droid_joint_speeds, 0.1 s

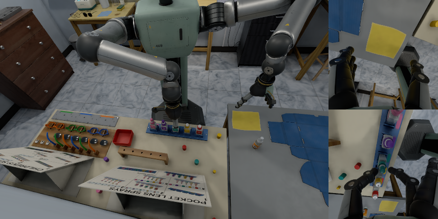R joints 110 9 -111 98 -70 20 -7, 479 1 876, -6 0 -100, -99 -9 6, 23, tips 0 -21 145, 23 99 132, 0 19 146, -23 97 134. L joints 138 68 -141 121 -77 11 -131, 419 393 890, -1 0 -100, 4 -100 0, 126, tips 0 76 145, 23 -74 147, 0 -74 147, -23 -74 147. Torso joints 649. Base. Camera 916 24 1557, -60 -9 -79, 1 99 -12

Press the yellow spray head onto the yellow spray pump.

[0.00, 0.00, 0.00, 0.00, 0.00, 0.00, 0.00, 0.82, 0.000, 0.000, 0.000, 0.000, 0.000, 0.000, 0.000, 0.000, 0.000, 0.000, 0.000, 0.000, 0.00, 0.00, 0.00, 0.00, 0.00, 0.00, 0.00, 0.00, 0.000, 0.000, 0.000, 0.000, 0.000, 0.000, 0.000, 0.000, 0.000, 0.000, 0.000, 0.000, 0.000, 0.000, 0.000, 0.00]
